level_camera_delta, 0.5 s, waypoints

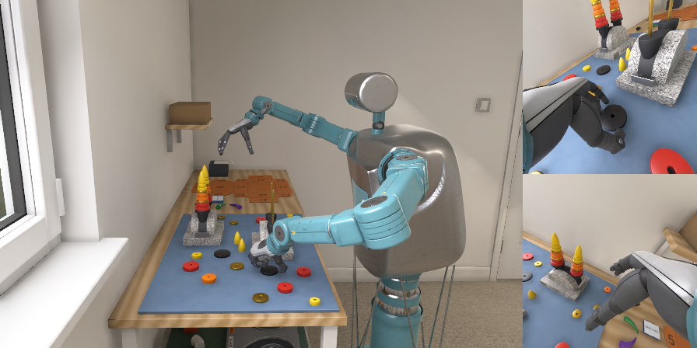R -95 285 1582, 1 93 -37, -100 0 -4, 96, tips 15 -12 123, 21 106 124, 4 106 125. L 28 552 1122, 20 91 37, 89 0 -46, 39, tips 15 -9 116, 15 -84 116, 6 -44 75. Base. Camera 573, 0 23 97, 100 -1 0

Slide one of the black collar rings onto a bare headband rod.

R500501501t500500500i500500500m500500500 L500510500500498500501t500500500i500499501m500500500 B500500500
